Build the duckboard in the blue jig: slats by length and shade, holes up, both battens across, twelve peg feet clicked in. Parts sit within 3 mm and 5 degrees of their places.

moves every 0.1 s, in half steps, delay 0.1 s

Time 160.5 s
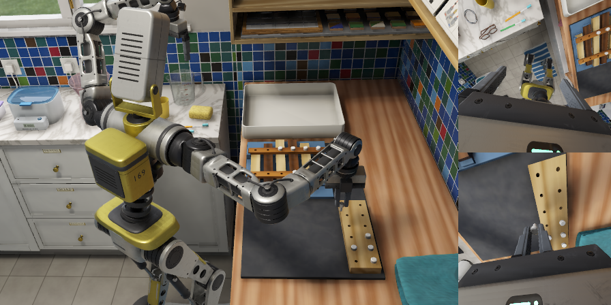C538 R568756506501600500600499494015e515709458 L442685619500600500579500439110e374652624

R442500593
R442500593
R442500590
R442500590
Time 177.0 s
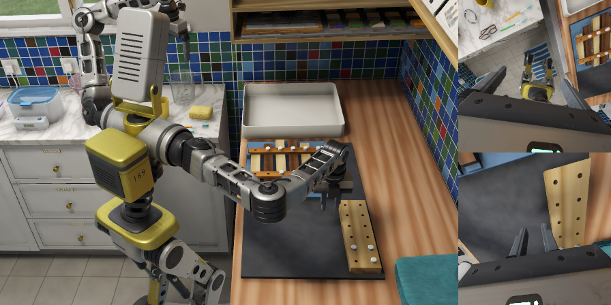C538 R564767507500600500600500495028e513708456 L442685619500600500579500439110e374652624

R544508408
R543514412
R533520430e497508497
R520526456
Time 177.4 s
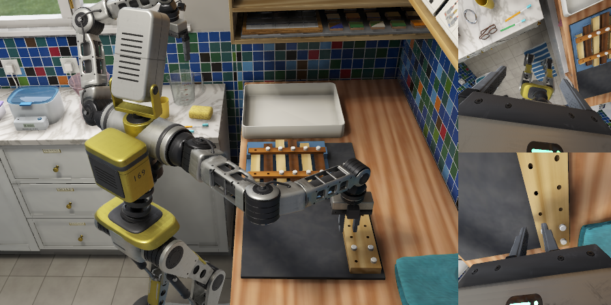C538 R574769486500600500600500495028e509706454 L442685619500600500579500439110e374652624

R512524481
R504516496
R500508500
hold
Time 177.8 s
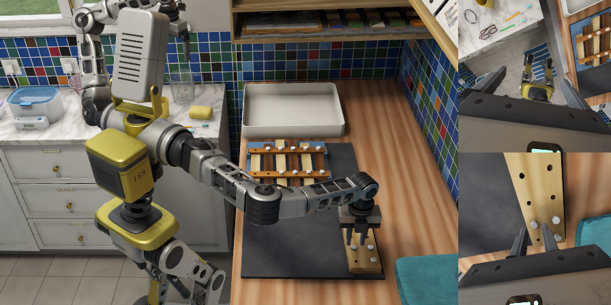C538 R577773480500600500600500495028e510707454 L442685619500600500579500439110e374653624

hold
R500512500
R499524501
R499524501
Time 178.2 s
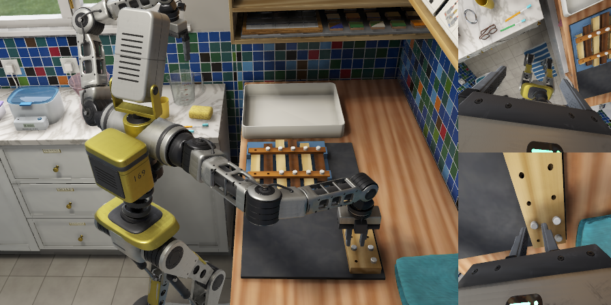C538 R576775480500600500600500495028e510708454 L442685619500600500579500439110e374653624

R499518499
R500508500
hold
R500500500500500500472
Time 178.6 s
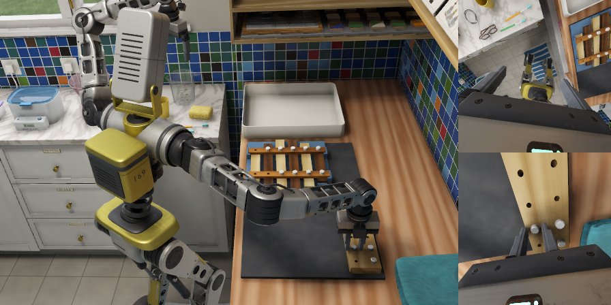C538 R576779480500600500600500495028e510708455 L442685619500600500579500439110e374653624

hold
hold
hold
hold
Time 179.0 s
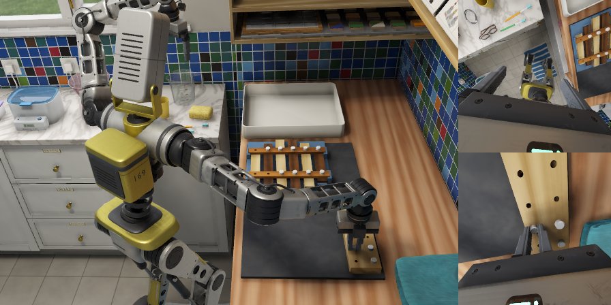C538 R576779480500600500600500495014e511708455 L442685619500600500579500439110e374653624

hold
R500476500
R499450501
R497426503
R492416512
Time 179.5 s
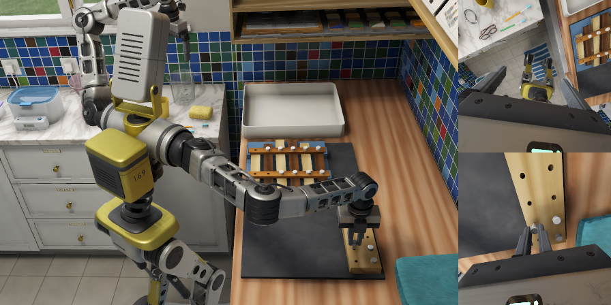C538 R576771480500600500600500495014e510707454 L442685619500600500579500439110e374653624

R474432538e490496494
R456456565e490500494
R447476578e497504497
R444488584
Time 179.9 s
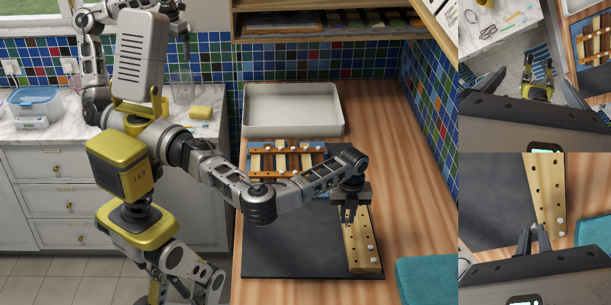C538 R569758490501600500600499495014e508706453 L442685619500600500579500439110e374653624

R443496586
R443500586
R444500584
R443502583
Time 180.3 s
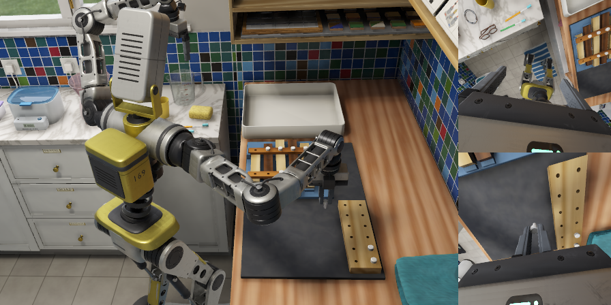C538 R557757509501600500600499495014e509706454 L442685619500600500579500439110e374653624

R443502583
R444500584
R444500584
R444500584
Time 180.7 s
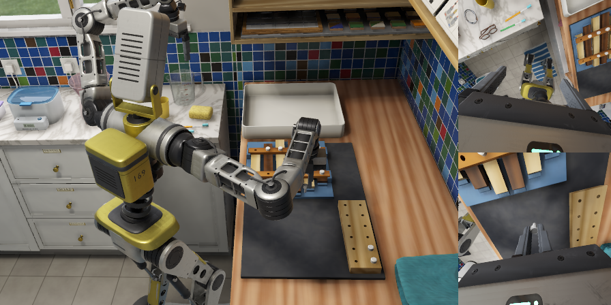C538 R544757528500600500600500495014e517708460 L442685619500600500579500439110e374653624

R444500584
R443502586
R443504583
R444506581e546528589
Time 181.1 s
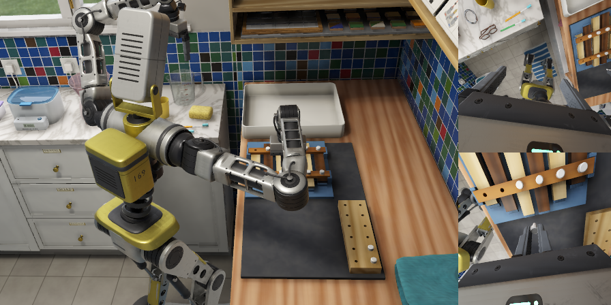C538 R533757545500600500600500495014e529714474 L442685619500600500579500439110e374653624

R447512581e539522591
R451522574
R465530552
R480534528
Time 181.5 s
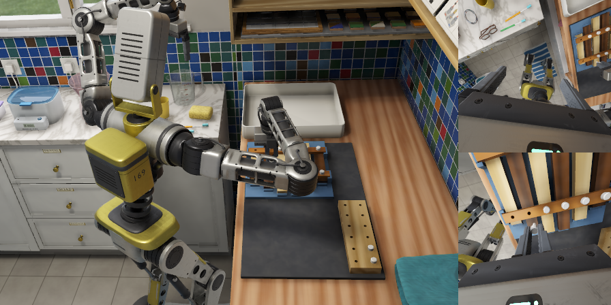C538 R522760562500600500600500495014e538720494 L442685619500600500579500439110e374652624

R492526512
R497514503
R500506500
hold
